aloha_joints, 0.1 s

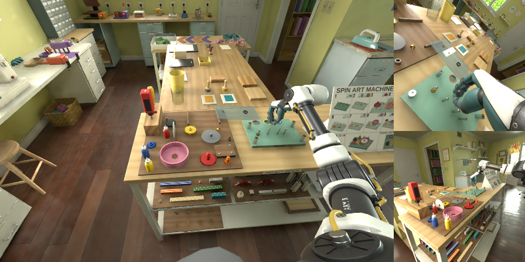R joints 29 54 72 55 -69 -11, 503 -609 104, 0 0 -100, 100 -9 0, 6, tips 14 35 124, 25 56 126, 6 56 124, -10 42 56, -22 42 51. Torso joints 390. Base. Head -23 42. Camera 75 -39 617, 67 -28 -69, -39 -92 0
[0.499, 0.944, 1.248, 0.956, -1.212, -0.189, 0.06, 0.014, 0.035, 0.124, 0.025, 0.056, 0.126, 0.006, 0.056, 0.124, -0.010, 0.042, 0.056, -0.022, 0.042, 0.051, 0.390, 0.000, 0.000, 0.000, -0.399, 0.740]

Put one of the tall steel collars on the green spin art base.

[0.577, 0.982, 1.081, 1.062, -1.223, -0.412, 0.00, 0.017, 0.046, 0.120, 0.023, 0.048, 0.123, 0.006, 0.054, 0.123, -0.010, 0.041, 0.057, -0.021, 0.042, 0.051, 0.390, 0.000, 0.000, 0.000, -0.399, 0.739]
